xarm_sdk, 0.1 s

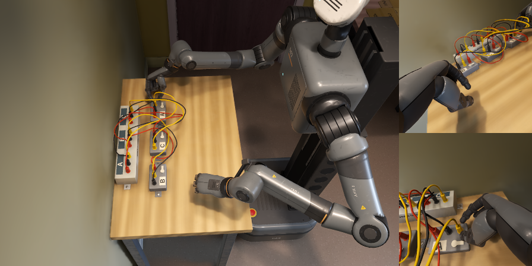R 599 -186 60, 9 66 -74, 92 -34 -19, 7, tips 11 30 123, 25 60 125, 6 45 64, -14 43 56. L 419 221 75, 11 -31 -94, -97 17 -17, 6, tips 17 -31 124, 25 -62 125, 6 -44 75, -13 -40 67. Base. Camera 481 724 1187, -4 -54 -84, -100 6 1
right.set_servo_cartesian([598.9, -186.0, 59.9, -165.5, -40.0, 60.3])
right.set_gripper_position(58)
right.move_thumb(10.6, 29.6, 122.5)
right.move_index(24.7, 60.0, 124.6)
right.move_middle(5.6, 45.2, 63.5)
right.move_ring(-13.6, 43.3, 56.1)
left.set_servo_cartesian([418.6, 221.5, 75.4, -169.7, -16.6, -102.9])
left.set_gripper_position(55)
left.move_thumb(16.9, -30.7, 123.5)
left.move_index(24.9, -62.5, 124.9)
left.move_middle(5.6, -44.3, 74.9)
left.move_ring(-13.1, -40.4, 66.6)
base.move(0.0, 0.0, 0.0)

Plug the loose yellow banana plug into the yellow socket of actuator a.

right.set_servo_cartesian([586.0, -205.5, 86.2, -168.9, -38.4, 65.5])
right.set_gripper_position(51)
right.move_thumb(15.3, 30.7, 123.0)
right.move_index(24.7, 61.5, 124.6)
right.move_middle(5.6, 43.1, 70.8)
right.move_ring(-13.6, 41.8, 60.6)
left.set_servo_cartesian([418.2, 221.3, 75.6, -169.7, -16.6, -102.9])
left.set_gripper_position(56)
left.move_thumb(17.0, -30.7, 123.3)
left.move_index(25.3, -62.8, 125.4)
left.move_middle(5.6, -44.3, 74.8)
left.move_ring(-13.1, -40.5, 67.1)
